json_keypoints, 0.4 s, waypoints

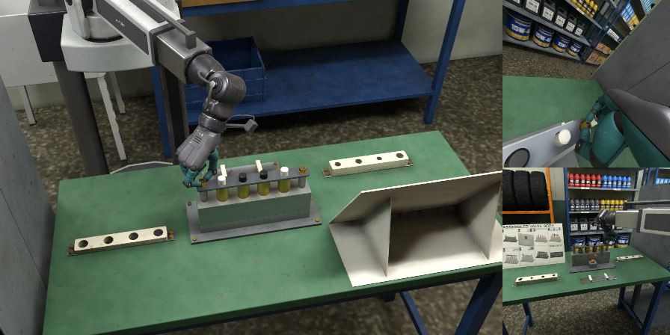R 638 192 150, 2 1 -100, 59 -81 1, 0, tips 17 35 104, 18 62 105, 7 32 71, -8 28 66, -17 31 57. Base. Camera 1532 130 1014, -72 14 -68, 21 98 -1
{"arm": {"points": [635.6, 191.1, 269.9, 631.7, 199.9, 149.8, 643.5, 183.7, 149.9], "thumb": [17.3, 34.6, 104.0], "index": [18.3, 61.9, 104.9], "middle": [7.0, 31.8, 71.3], "ring": [-8.1, 28.4, 66.0], "little": [-16.8, 31.0, 56.6]}, "base": [0.0, 0.0, 0.000]}

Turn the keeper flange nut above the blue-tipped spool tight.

{"arm": {"points": [637.5, 189.1, 270.3, 628.1, 192.1, 150.2, 649.9, 188.3, 150.5], "thumb": [17.6, 30.5, 104.6], "index": [17.8, 63.6, 105.0], "middle": [7.0, 31.9, 71.6], "ring": [-8.1, 28.4, 66.4], "little": [-16.5, 31.1, 57.1]}, "base": [-0.1, -0.3, 0.000]}
